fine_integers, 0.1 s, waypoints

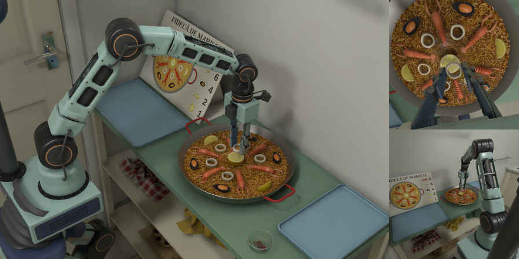R 541 -199 885, 0 0 -100, -1 -100 0, 36. Base. Camera -302 -1101 1898, 47 63 -61, 80 -59 0
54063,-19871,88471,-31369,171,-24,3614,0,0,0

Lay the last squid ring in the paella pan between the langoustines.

54113,-22700,87760,-31349,186,-54,2856,0,26,0
